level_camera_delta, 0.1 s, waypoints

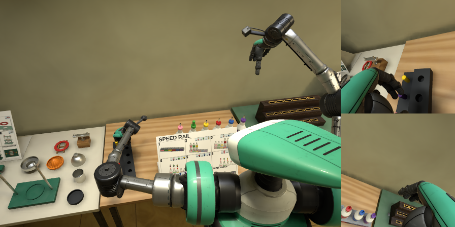R 351 444 814, 0 100 0, 10 0 99, 96, tips 15 -12 123, 21 106 124, 4 106 125, -13 107 122, -28 104 102. L -262 934 821, 0 100 0, 79 0 -62, 28, tips 15 -25 124, 23 -68 125, 6 -68 125, -10 -41 66, -22 -39 59. Base. Camera 1049, 0 66 75, 100 0 0

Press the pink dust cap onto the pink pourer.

R500500500500499500500 L458528466500475500501t500501500i500500500m500501500r500500500l500500499 B500501500
